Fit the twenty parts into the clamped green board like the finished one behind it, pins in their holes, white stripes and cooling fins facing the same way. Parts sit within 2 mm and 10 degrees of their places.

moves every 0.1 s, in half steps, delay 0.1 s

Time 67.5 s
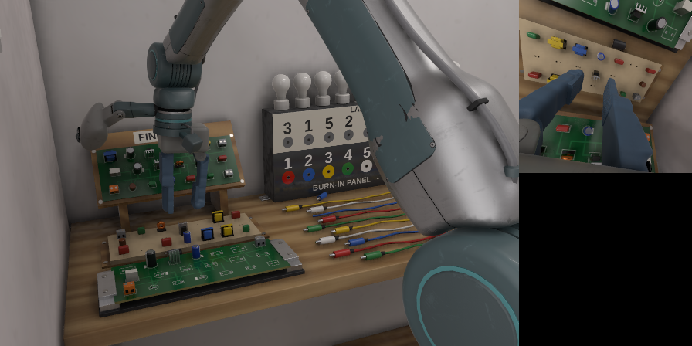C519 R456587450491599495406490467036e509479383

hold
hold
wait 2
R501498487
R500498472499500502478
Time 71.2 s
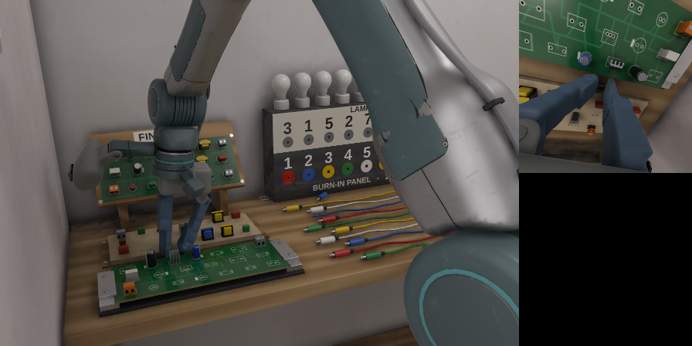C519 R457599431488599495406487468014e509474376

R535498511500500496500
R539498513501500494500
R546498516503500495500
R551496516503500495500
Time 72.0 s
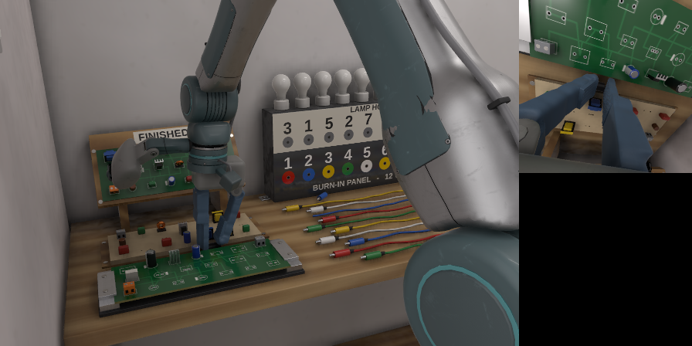C519 R473599437493600497406492467014e515472377

R553498517
R553496517
R553498517
R553496517
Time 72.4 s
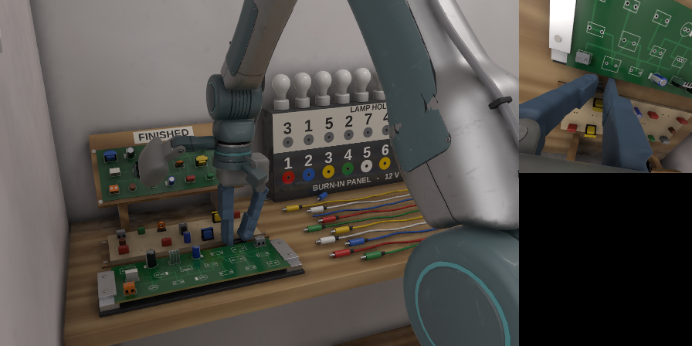C519 R484599440494600496406493467014e520472379

R551498516
R548498517
R543498514
R537498512
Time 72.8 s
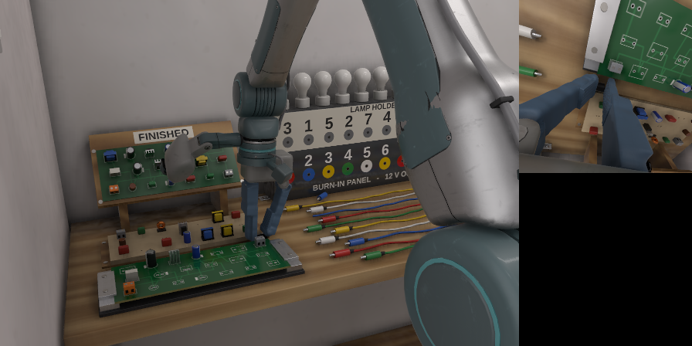C519 R494599444494600496406493467014e525471380

R532496509
R526498506
R520498505
R514498504
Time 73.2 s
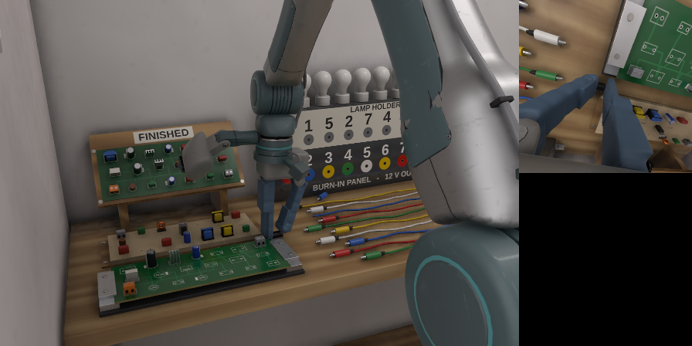C519 R501599446494600496406493467014e528471381

R508496502
R505496499
hold
R499494497
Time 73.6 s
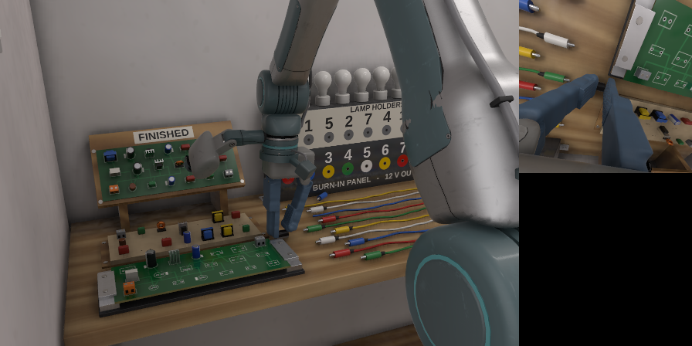C519 R503599447494600496406493467014e528471382

R498486499
R497478498502500501518
R499472497
R499472497
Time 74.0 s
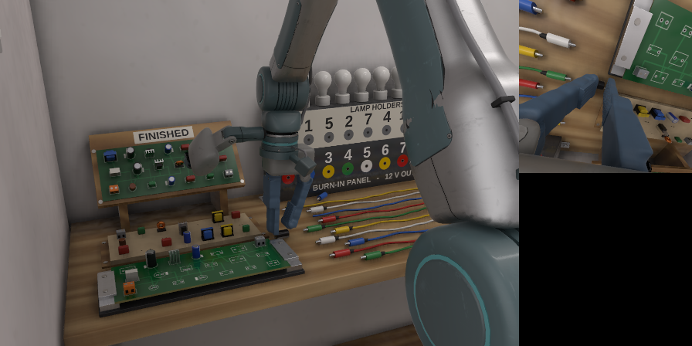C519 R503597447494600497406493467014e529471381

R501476498
R499482497
R499490497
hold
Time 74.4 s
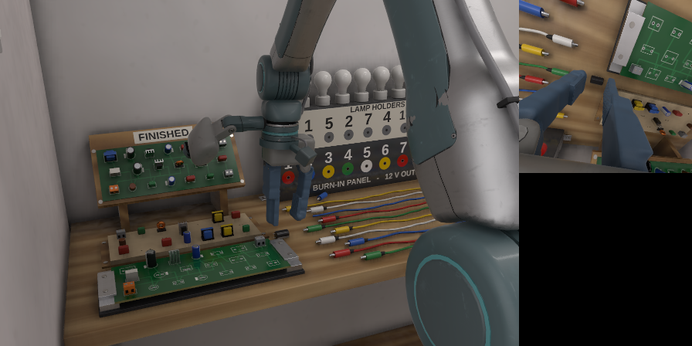C519 R503593447494600497406493467032e530469378

hold
hold
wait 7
R508504502502500492494
R516512509504500486500
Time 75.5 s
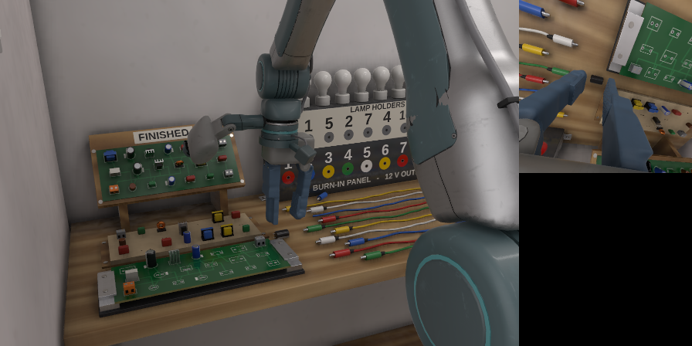C519 R503592447494600497406493467032e530469378

R520520509504500489500
R519520507503500495500
R513516501
R505512499
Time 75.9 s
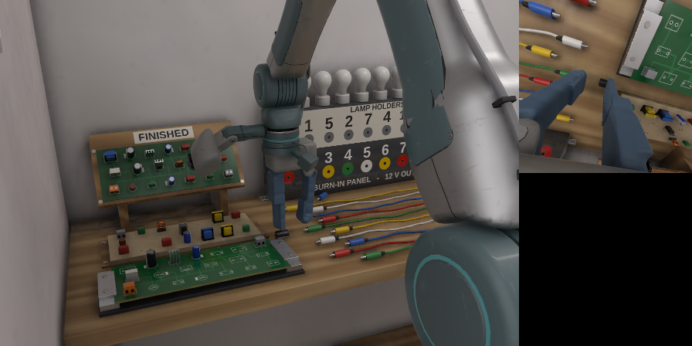C519 R506597449500600499406500467032e529470380

R499508497
R499504497
R499500502
R498500503
